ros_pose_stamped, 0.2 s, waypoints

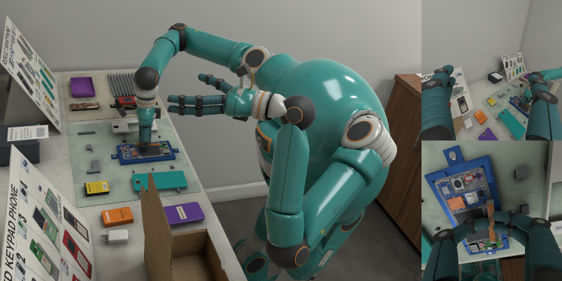R 411 -312 18, 0 1 -100, -37 -93 -1, 4, tips 0 -12 129, 12 10 130, -12 9 131. L 460 61 402, 63 -78 -7, -78 -63 1, 126, tips 0 75 145, 12 -74 147, -12 -74 147. Base. Camera 876 842 846, -44 -72 -54, -88 47 10
right_pose: {position: {x: 0.4107, y: -0.3121, z: 0.0181}, orientation: {x: -0.982, y: 0.187, z: -0.001, w: 0.004}}
right_gripper: {position: 0.0042}
right_thumb: {thumb_x: 0.0000, thumb_y: -0.0116, thumb_z: 0.1292}
right_index: {index_x: 0.0115, index_y: 0.0099, index_z: 0.1304}
right_middle: {middle_x: -0.0115, middle_y: 0.0095, middle_z: 0.1311}
left_pose: {position: {x: 0.4595, y: 0.0607, z: 0.4024}, orientation: {x: 0.661, y: -0.313, z: 0.614, w: 0.296}}
left_gripper: {position: 0.1261}
left_thumb: {thumb_x: 0.0000, thumb_y: 0.0752, thumb_z: 0.1454}
left_index: {index_x: 0.0115, index_y: -0.0741, index_z: 0.1465}
left_middle: {middle_x: -0.0115, middle_y: -0.0741, middle_z: 0.1465}
base: {forward: 0.0000, left: 0.0000, turn_left: 0.000}

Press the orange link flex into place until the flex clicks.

right_pose: {position: {x: 0.4110, y: -0.3112, z: 0.0271}, orientation: {x: -0.983, y: 0.183, z: -0.001, w: 0.004}}
right_gripper: {position: 0.0004}
right_thumb: {thumb_x: 0.0000, thumb_y: -0.0104, thumb_z: 0.1283}
right_index: {index_x: 0.0115, index_y: 0.0088, index_z: 0.1293}
right_middle: {middle_x: -0.0115, middle_y: 0.0066, middle_z: 0.1300}
left_pose: {position: {x: 0.4596, y: 0.0608, z: 0.4024}, orientation: {x: 0.661, y: -0.313, z: 0.614, w: 0.296}}
